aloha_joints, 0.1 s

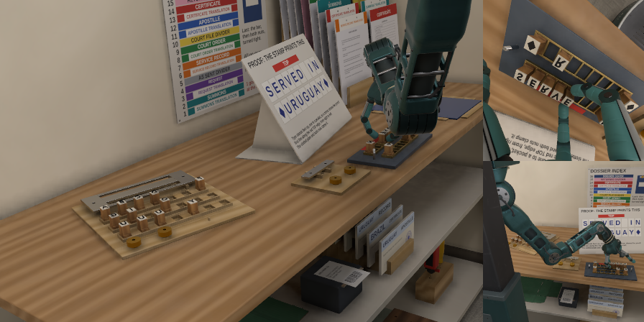R joints 52 25 89 -21 -74 -144, 371 -424 40, 11 -7 -99, -4 100 -7, 91, tips 0 -116 132, 20 11 151, -19 11 151. Torso joints 634. Base. Camera -237 947 519, 59 -74 -34, -80 -60 -8
[0.908, 0.430, 1.548, -0.363, -1.288, -2.508, 0.61, 0.000, -0.116, 0.132, 0.020, 0.011, 0.151, -0.019, 0.011, 0.151, 0.634, 0.000, 0.000, 0.000]

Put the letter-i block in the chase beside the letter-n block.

[0.908, 0.432, 1.552, -0.363, -1.295, -2.511, 0.62, 0.000, -0.118, 0.131, 0.021, 0.011, 0.152, -0.020, 0.012, 0.152, 0.634, 0.000, 0.000, 0.000]
